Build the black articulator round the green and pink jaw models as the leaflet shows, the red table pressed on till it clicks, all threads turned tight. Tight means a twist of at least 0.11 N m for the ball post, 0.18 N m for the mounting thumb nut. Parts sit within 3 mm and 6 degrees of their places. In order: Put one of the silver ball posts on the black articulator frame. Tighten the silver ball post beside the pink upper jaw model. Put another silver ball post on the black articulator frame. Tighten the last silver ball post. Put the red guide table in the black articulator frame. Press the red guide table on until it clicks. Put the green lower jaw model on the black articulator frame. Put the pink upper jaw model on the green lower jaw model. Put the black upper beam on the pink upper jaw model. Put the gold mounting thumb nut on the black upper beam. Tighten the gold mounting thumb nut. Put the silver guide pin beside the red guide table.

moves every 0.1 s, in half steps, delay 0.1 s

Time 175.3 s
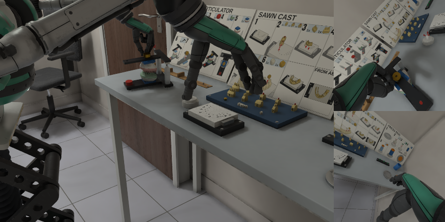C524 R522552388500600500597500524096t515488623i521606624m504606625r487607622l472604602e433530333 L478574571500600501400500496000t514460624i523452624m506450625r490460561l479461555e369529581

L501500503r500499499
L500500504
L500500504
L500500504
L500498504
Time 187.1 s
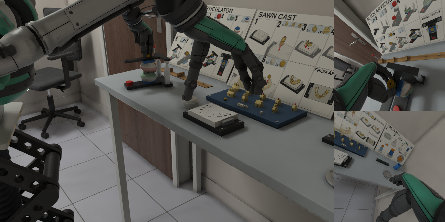C524 R522552388500600500597500524096t515488623i521606624m504606625r487607622l472604602e433530333 L481574567499600500457500410018t516471624i523436626m505439626r490457556l478458551e393500573

L500500496499530497500
L500498496500516500500t499478492m500511495
hold
L500498496500502500500
hold
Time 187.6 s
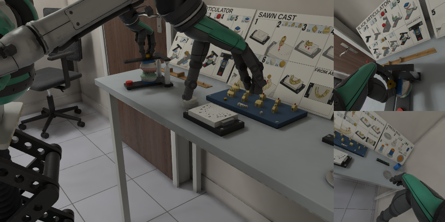C524 R522552388500600500597500524096t515488623i521606624m504606625r487607622l472604602e433530333 L481575567500600500445500416018t514470624i523436626m505438626r490457556l478458551e389503575

L499498497
L499498497500506500500
L499500497500518500500
L499500497498532499500
L498498499498544499500
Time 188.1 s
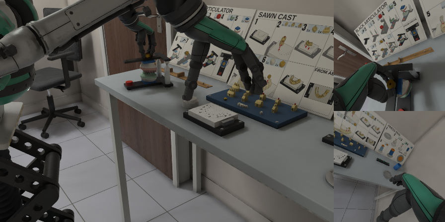C524 R522552388500600500597500524096t515488623i521606624m504606625r487607622l472604602e433530333 L481575567500600500436500423018t514471624i523437626m506438626r490457556l478458551e386505576

L498498499498552499500
L498500499499558497500
L498498499499560497500
L497498501501560498500
L498498499500558500500
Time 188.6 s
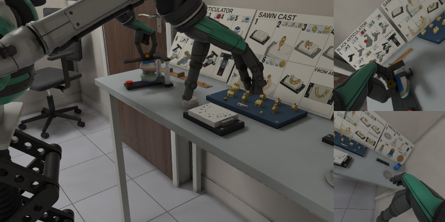C524 R522552388500600500597500524096t515488623i521606624m504606625r487607622l472604602e433530333 L480575568500600500407500462018t514471624i523437626m506439626r490457556l478458551e375518580

L498498499500556500500
L498498499499552497500
L498498499499546497500
L498498499500534500500
L498498499500518500500
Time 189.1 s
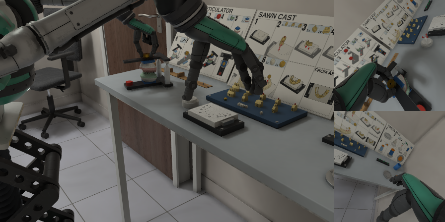C524 R522552388500600500597500524096t515488623i521606624m504606625r487607622l472604602e433530333 L480575568500600500400500502018t516471624i523436626m505440625r490457556l478458551e372523581

hold
Lt498478492i499515494m500509496
hold
L499498497500504500500
L499498497500512500500
L499498497500524500500
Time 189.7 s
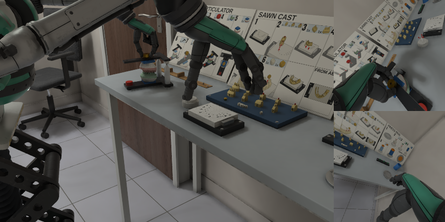C524 R522552388500600500597500524096t515488623i521606624m504606625r487607622l472604602e433530333 L480575568501600500400501506018t516471624i524436625m505440625r490457556l478458551e372523581

L499498497500534500500
L498498499500538500500t496478492
L501498498500538500500
L501498498500536500500
L499498497500534500500
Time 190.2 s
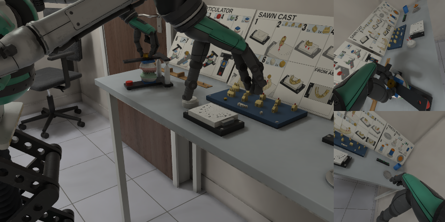C524 R522552388500600500597500524096t515488623i521606624m504606625r487607622l472604602e433530333 L480575568500600500406500534017t517471624i525437625m505440625r490457556l478458551e375519580

L499498497500530500500
L499498497500520500500
hold
Lt493478492m501507497
L499498497
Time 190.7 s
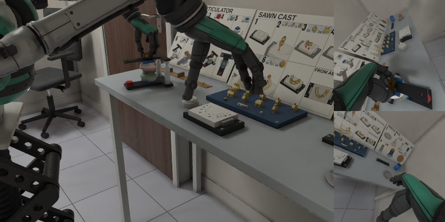C524 R522552388500600500597500524096t515488623i521606624m504606625r487607622l472604602e433530333 L481575568500600500413500550017t517471624i525437625m505441625r490457556l478458551e378518580

L498498499500500500500
hold
L499498497
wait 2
Lt496489497i498508498m501504499
Lt500501500i500501500m500501500
Li500499500m500499500
Lt500501500i500498500m500498500
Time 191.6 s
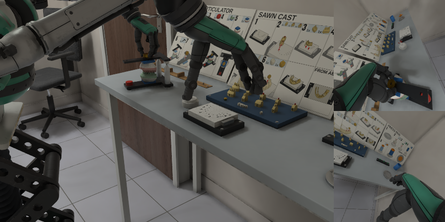C524 R522552388500600500597500524096t515488623i521606624m504606625r487607622l472604602e433530333 L481575568500600499413500549019t518472624i525436625m505441626r490457556l478458551e378518580

Lt499501500i500498500m500497500
Lt499502500i500497500m500497500
Lt498508500i500492500m500488500r500500503l500501503
Lt498508500i499492500m501485499r500501504
Lt498505500m501489499r500502507l501502506
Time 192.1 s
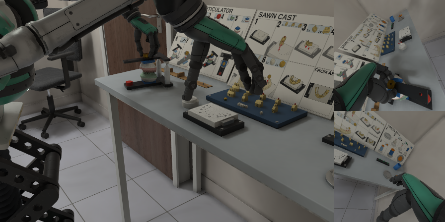C524 R522552388500600500597500524096t515488623i521606624m504606625r487607622l472604602e433530333 L481575567500600499413500550032t517478625i525430625m505432626r490458557l478459552e378518580

Lm501497500l500501503
Lr500500504
Lr500500502l500500502
Lr500500502
hold
L500492500500496500500r500500502l501500502
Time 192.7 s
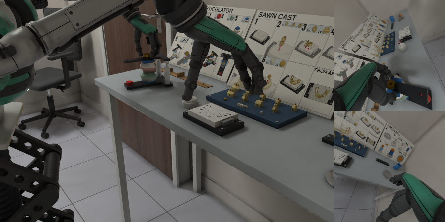C524 R522552388500600500597500524096t515488623i521606624m504606625r487607622l472604602e433530333 L480575568500600500413500550041t515481625i524426625m506425625r490459565l478460557e378518580

L500484500500492500500
L500468504500482500500
L502454512500470500500
L502452533500460500500
L506466561502454501500
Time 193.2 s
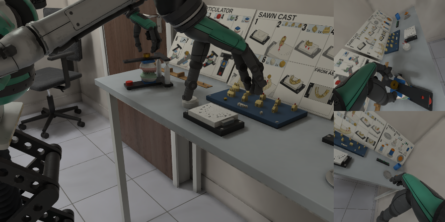C524 R522552388500600500597500524096t515488623i521606624m504606625r487607622l472604602e433530333 L481568569500600499406500535041t515481625i524426625m506425626r490459566l479460559e374518580

L506486591501452503500
L510504614501450503500
L510516629500450500500
L510522634502448501500
L510522634502448501500
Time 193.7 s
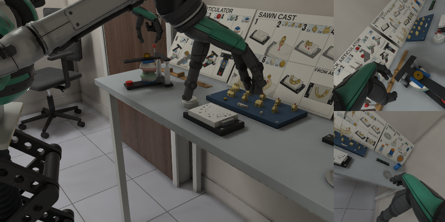C524 R522552388500600500597500524096t515488623i521606624m504606625r487607622l472604602e433530333 L483566595500600499400500493041t515481625i524426625m506425626r490459566l479460559e377515580

L510520634502448501500
L510522625502452501500
L507522611503456499500
L507522585504464500500
L504518554504474500500
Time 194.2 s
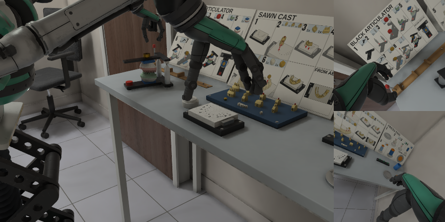C524 R522552388500600500597500524096t515488623i521606624m504606625r487607622l472604602e433530333 L485572626500600499412499453041t515481625i524426625m506425626r490459566l479460559e390511578

L503512525502484501500
L501506509
L501502503
hold
hold
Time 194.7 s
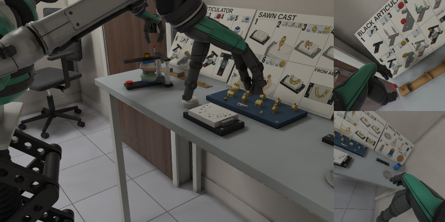C524 R522552388500600500597500524096t515488623i521606624m504606625r487607622l472604602e433530333 L486574631500600500417500444041t515481625i524426625m506425626r490459566l479460559e393511577

L500506500t500497500i500503500m500503500
L499512502t500494500i500505500m500505500
L499522502m500505500
L498526504i499502500m500502500
L499524502t501489498i499505499m500505498r500500498l500500499
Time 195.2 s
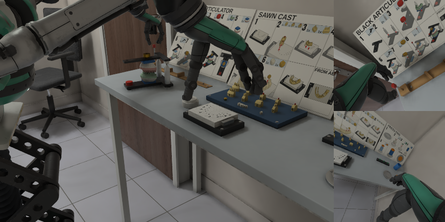C524 R522552388500600500597500524096t515488623i521606624m504606625r487607622l472604602e433530333 L486577631500600500417500445031t515476625i524430625m506430626r490459566l479460559e394512577

L499516502t500497499i500502500m500502499r500501500l500501500
Lt500501500i500501500m500501500
Lt499505501
Ll500500501
hold
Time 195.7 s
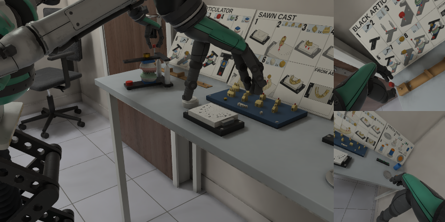C524 R522552388500600500597500524096t515488623i521606624m504606625r487607622l472604602e433530333 L486580631500600500417500445027t515474624i523432625m506432625r490460566l479461560e394513578

hold
Lt500494500i500504500m500505500
hold
Li500504500m500505500
Lt500495500i500505500m500505500
Lt500496500m500505500
Lt500496500i500505500m500505500
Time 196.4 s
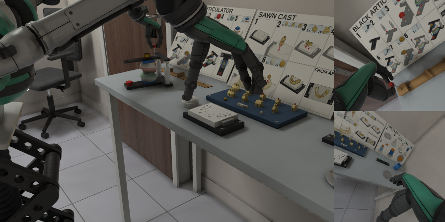C524 R522552388500600500597500524096t515488623i521606624m504606625r487607622l472604602e433530333 L486580631500600500417500445014t515467625i523438625m506439625r490460566l479461560e394513578

Lt500495500i500505500m500505500
Lt500500499i500505500m500505500
Li500500499m500505500
Li500499500m500505500
Lt500495499i500502499m500500499
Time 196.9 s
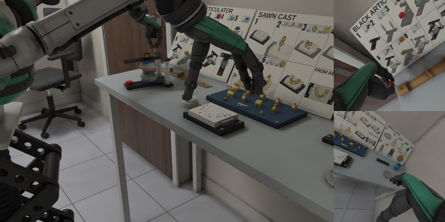C524 R522552388500600500597500524096t515488623i521606624m504606625r487607622l472604602e433530333 L486580631500600500417500445008t515467624i524442625m506446626r490460566l479461560e394513578

Lt501490498i499506499m500501498r500499498l500499498
Li499505499m500499499r500500497l501500497
Li499506499m500501499l501500497
L500496500t501492498i499506498m500502499r500500497l501499497
L500486500i499507498r500500497l501500497
